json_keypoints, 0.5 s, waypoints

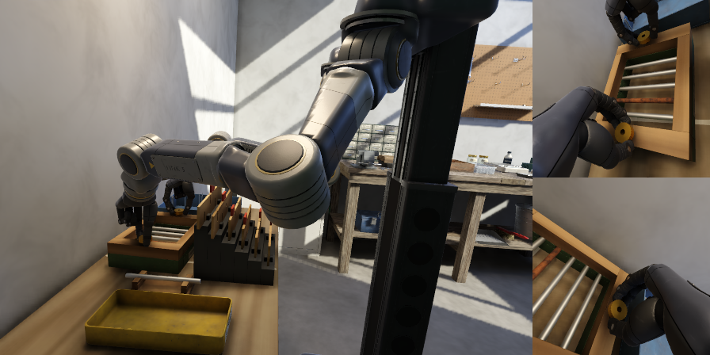R 534 -28 77, 0 0 -100, 100 -4 0, 23, tips 15 28 124, 24 66 125, 7 66 125, -10 40 59, -21 40 53. L 533 174 77, -1 0 -100, -61 79 0, 21, tips 14 -29 124, 24 -64 126, 6 -65 125, -10 -40 60, -21 -40 54. Base. Camera 209 765 369, 9 -97 -21, -99 -10 7
{"right": {"points": [534.3, -27.3, 197.4, 513.1, -26.9, 77.3, 555.6, -28.6, 77.4], "thumb": [15.4, 28.3, 124.1], "index": [23.8, 66.0, 125.4], "middle": [6.6, 65.8, 125.0], "ring": [-9.8, 40.4, 59.2], "little": [-21.2, 39.7, 53.1]}, "left": {"points": [533.7, 173.6, 196.6, 520.5, 189.8, 76.7, 545.3, 157.4, 76.5], "thumb": [14.3, -28.9, 123.9], "index": [24.2, -64.5, 125.7], "middle": [6.4, -65.0, 125.4], "ring": [-9.8, -39.8, 59.6], "little": [-21.1, -39.6, 53.5]}, "base": [0.0, 0.0, 0.000]}

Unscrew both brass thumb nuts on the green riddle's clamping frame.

{"right": {"points": [534.8, -26.8, 197.3, 526.0, -37.4, 77.4, 543.1, -16.8, 77.3], "thumb": [15.9, 41.5, 120.1], "index": [22.8, 59.4, 124.2], "middle": [5.6, 59.8, 123.0], "ring": [-9.8, 41.9, 56.3], "little": [-21.1, 40.7, 51.4]}, "left": {"points": [533.0, 173.1, 197.6, 519.3, 173.4, 77.7, 545.6, 173.5, 77.5], "thumb": [16.4, -41.1, 120.7], "index": [22.4, -55.6, 123.4], "middle": [6.1, -57.6, 123.1], "ring": [-9.7, -41.1, 56.9], "little": [-21.1, -40.7, 51.2]}, "base": [0.0, 0.1, 0.000]}
